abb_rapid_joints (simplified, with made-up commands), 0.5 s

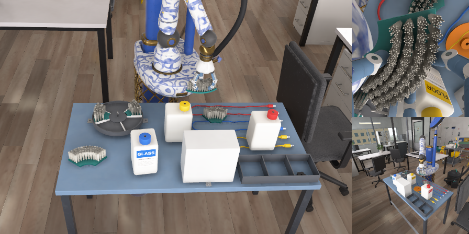R joints -93 -2 -66 142 -3 39 36, 291 116 214, -1 0 -100, 99 -11 -1, 56, tips 0 -38 147, 30 17 146, -31 16 146. Torso joints 528. Base. Camera 1729 -468 1272, -74 24 -63, 26 96 6
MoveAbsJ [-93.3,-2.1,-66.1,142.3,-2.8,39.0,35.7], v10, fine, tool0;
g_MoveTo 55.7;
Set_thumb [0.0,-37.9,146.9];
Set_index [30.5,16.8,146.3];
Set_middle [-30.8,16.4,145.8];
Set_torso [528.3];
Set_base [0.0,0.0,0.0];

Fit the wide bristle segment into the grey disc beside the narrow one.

MoveAbsJ [-86.5,6.0,-77.9,124.8,6.6,54.8,16.9], v300, fine, tool0;
g_MoveTo 40.7;
Set_thumb [0.0,-29.0,144.4];
Set_index [27.1,11.9,145.2];
Set_middle [-27.8,11.4,144.5];
Set_base [0.1,0.1,0.0];
